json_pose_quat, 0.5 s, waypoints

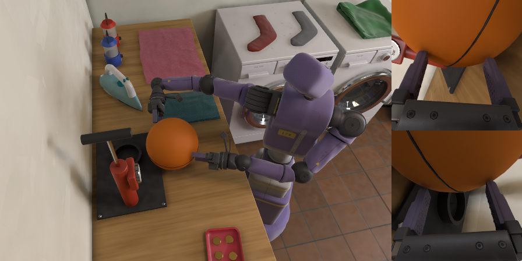R 180 -531 958, 88 37 -30, 36 -9 93, 68. L 266 -330 939, 14 -98 -11, -38 5 -92, 68. Camera 834 -152 1904, -57 -19 -80, -34 94 2
{"right": {"position": [0.180, -0.531, 0.958], "rotation": [0.268, 0.519, 0.618, 0.526], "gripper": 0.068}, "left": {"position": [0.266, -0.330, 0.939], "rotation": [0.080, 0.194, -0.721, 0.661], "gripper": 0.068}}

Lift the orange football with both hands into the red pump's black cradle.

{"right": {"position": [0.177, -0.545, 0.959], "rotation": [0.263, 0.517, 0.628, 0.519]}, "left": {"position": [0.271, -0.321, 0.938], "rotation": [0.080, 0.188, -0.730, 0.653]}}
